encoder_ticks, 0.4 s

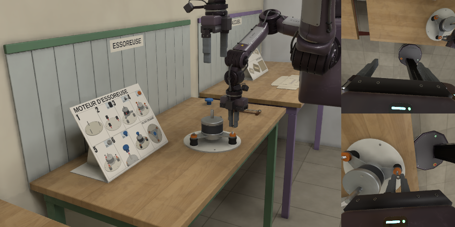R joints 104 22 -121 107 -62 5 -90, 422 -74 99, 0 0 -100, -99 12 0, 12. L joints 10 146 20 120 -78 62 133, 343 296 452, 0 0 -100, 0 -100 0, 110. Torso joints 796. Base. Camera -101 1292 619, 50 -81 -31, -86 -51 -3
3226,2295,677,3262,1340,2104,1020,12,2160,3709,2273,3409,1166,2751,3556,110,796,0,0,2048

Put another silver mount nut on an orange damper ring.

3222,2295,674,3259,1343,2101,1018,0,2160,3709,2273,3409,1166,2751,3556,110,796,0,0,2048
